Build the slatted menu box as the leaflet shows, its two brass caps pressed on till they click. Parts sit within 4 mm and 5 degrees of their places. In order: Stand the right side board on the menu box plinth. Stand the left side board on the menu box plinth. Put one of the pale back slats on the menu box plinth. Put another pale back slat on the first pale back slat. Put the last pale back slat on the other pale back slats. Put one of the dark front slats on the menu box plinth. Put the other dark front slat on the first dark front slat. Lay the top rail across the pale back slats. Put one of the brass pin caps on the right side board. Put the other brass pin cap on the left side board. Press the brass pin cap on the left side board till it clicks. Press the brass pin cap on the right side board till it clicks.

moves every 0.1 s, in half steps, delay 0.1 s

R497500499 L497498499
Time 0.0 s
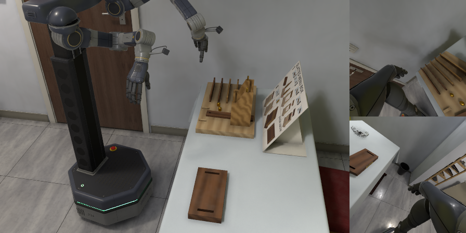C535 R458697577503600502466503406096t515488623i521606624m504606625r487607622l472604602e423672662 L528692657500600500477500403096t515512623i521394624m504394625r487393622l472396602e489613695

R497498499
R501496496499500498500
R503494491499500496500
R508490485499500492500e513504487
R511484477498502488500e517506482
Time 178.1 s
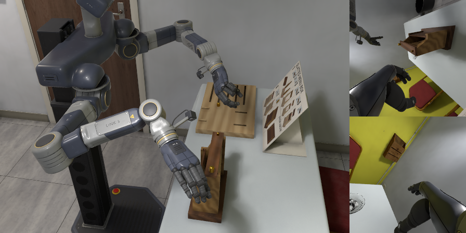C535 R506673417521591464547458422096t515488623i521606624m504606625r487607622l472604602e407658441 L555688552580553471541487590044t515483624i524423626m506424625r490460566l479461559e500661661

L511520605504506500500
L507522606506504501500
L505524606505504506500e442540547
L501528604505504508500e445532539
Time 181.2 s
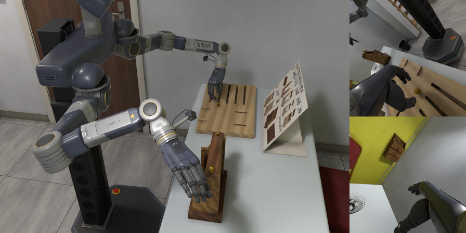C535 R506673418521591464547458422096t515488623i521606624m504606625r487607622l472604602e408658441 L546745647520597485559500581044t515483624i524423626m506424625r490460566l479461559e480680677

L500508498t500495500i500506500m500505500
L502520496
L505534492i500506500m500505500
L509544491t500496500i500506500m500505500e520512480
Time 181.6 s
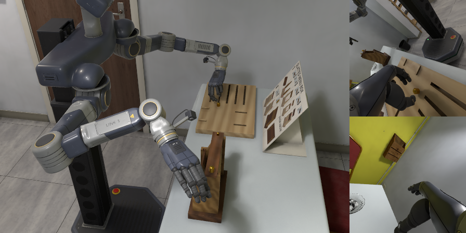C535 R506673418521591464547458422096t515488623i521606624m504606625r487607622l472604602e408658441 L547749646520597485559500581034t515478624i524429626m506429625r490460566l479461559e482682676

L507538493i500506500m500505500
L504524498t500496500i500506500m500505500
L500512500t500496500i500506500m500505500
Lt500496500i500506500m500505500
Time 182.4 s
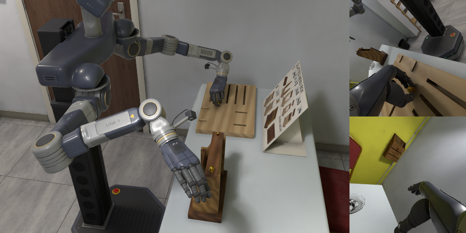C535 R506673418521591464547458422096t515488623i521606624m504606625r487607622l472604602e408658441 L548755645520597485559500581013t515471625i525444626m506442625r490460566l479461559e484684673

Lt500500499i499501499m500505500
Lt501494499i499504499m500501499
Lt501487497i499507498m500503498r500500498l500500498
Lt501484496i499508498m500503497r500500497l501500497
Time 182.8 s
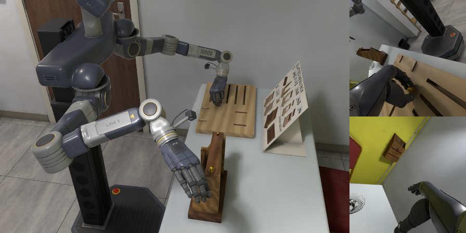C535 R506673418521591464547458422096t515488623i521606624m504606625r487607622l472604602e408658441 L548755645520597485559500581011t515470625i524445626m506443625r490460566l479461559e484684673

Lt501486496m500505497r500500497
Li498508497m500506497r500500497l501499497
Lr500500497
Lr500500497l500500498
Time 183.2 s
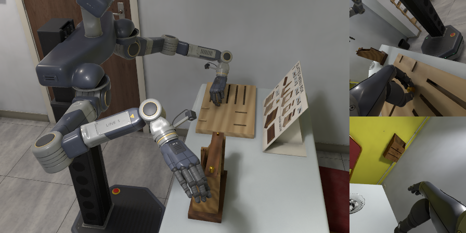C535 R506673418521591464547458422096t515488623i521606624m504606625r487607622l472604602e408658441 L548755645520597485559500581009t514469624i525446626m506443625r490460561l479460555e484684673

L498496500r500500497l500500498
L498488500
L498476498r500499497l500499498
L495456488500502500500
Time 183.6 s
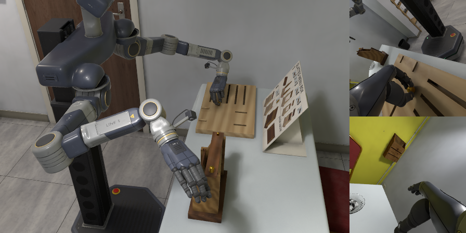C535 R506673418521591464547458422096t515488623i521606624m504606625r487607622l472604602e408658441 L548753645520597485559500581009t514469624i525446626m507443625r490460558l479460553e484683674

L490436477
L484428455500504500500t503487497r500499499l500499499e488468519
L478428436500504500500
L475434422500504500500
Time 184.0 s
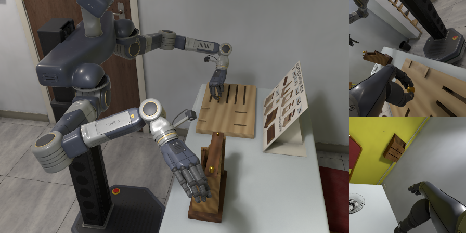C535 R506673418521591464547458422096t515488623i521606624m504606625r487607622l472604602e408658441 L545738635520597485561500579010t515469625i525446626m507443625r490459557l478459551e481677678

L477440416500506500500t503485496r499499499e506480501
L478444414498506500500t503484495e516480495
L478448410498506502500i497508497m499507497r499498499e519480490
L478450408498506500500i497509497e529480483
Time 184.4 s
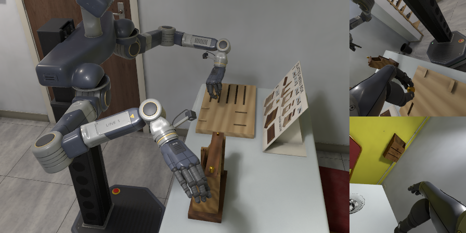C535 R506673417521591464547458422096t515488623i521606624m504606625r487607622l472604602e408658441 L540726616519597484564500577009t515469625i525445626m506443625r490458556l478459551e483673677

L480452407498506500500
L482454407500506500500
L482458405500506500500e541482466
L484458405498506500500e545480460
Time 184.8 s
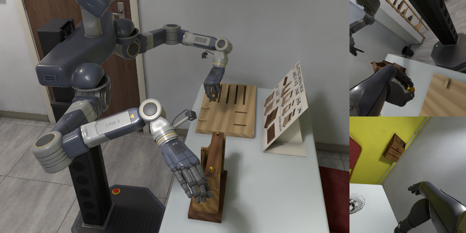C535 R506673417521591464547458422096t515488623i521606624m504606625r487607622l472604602e408658441 L536716595518597483568500574009t515469625i524445626m506443625r489457556l478458551e491669671

L486458405498506500500e546480454
L488458403498506500500e548478448
L488460403498506500500e547476442
L490462403498506500500e546478434
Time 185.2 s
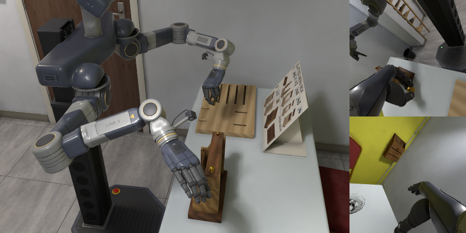C535 R506673417521591464547458422096t515488623i521606624m504606625r487607622l472604602e408658441 L533707574517597482571501570009t515469625i524445626m506443625r489457556l478458551e501663660

L491462402498506498500e544478428
L493464402500506498500e541480420
L495466402500506500500e539482412
L497470400498508500500
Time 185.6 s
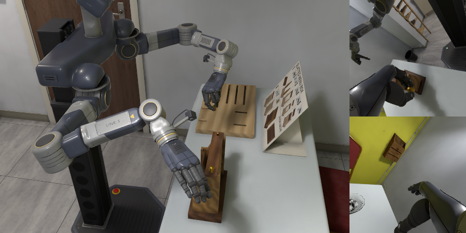C535 R506673417521591464547458422096t515488623i521606624m504606625r487607622l472604602e407658441 L532700551516597481574501567009t515469625i524445626m506443625r489457556l478458551e510659643

L499472400498508498500t501483495i498510496e524482406
L499478400498506498500t501482494i497511496e518478402
L501484402498506500500i497511496e511488397
L503498415e506498405
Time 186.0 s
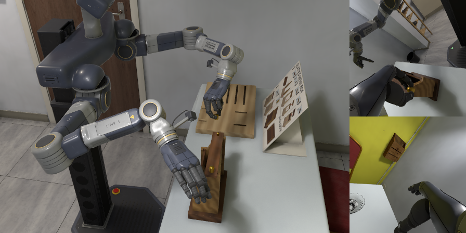C535 R506673417521591464547458422096t515488623i521606624m504606625r487607622l472604602e408658441 L532695529515597480578501563009t514468625i524445626m506443625r489457556l478458551e514655621

L502516434500504498500t503482494e499506422
L503524462
L501520486t503485495i498509496m500506497
L500510500t502486496m500505498
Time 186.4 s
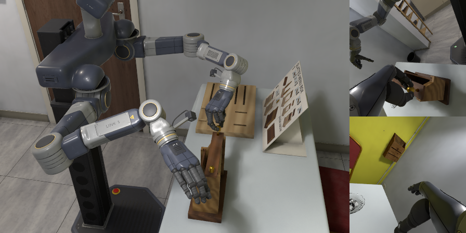C535 R506673417521591464547458422096t515488623i521606624m504606625r487607622l472604602e408658441 L533699518515597480579501561009t514469624i524445626m506443625r489457556l478458551e514657610

Lt502487496i498508497
L496500504
hold
hold
